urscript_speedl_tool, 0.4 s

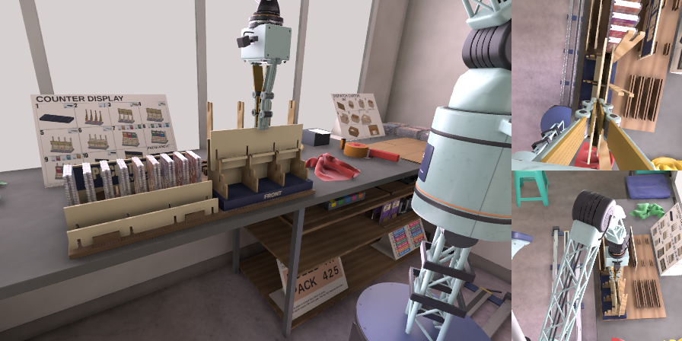R 22 127 767, 0 100 0, -54 0 84, 4. Base. Camera 354, 1 34 94, 100 -4 0

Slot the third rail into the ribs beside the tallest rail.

speedl(in_tool([-0.002, -0.001, 0.085, -0.16, -0.01, 0.00]), a=5)
rq_move(255)
set_base([0.000, 0.000, 0.000])
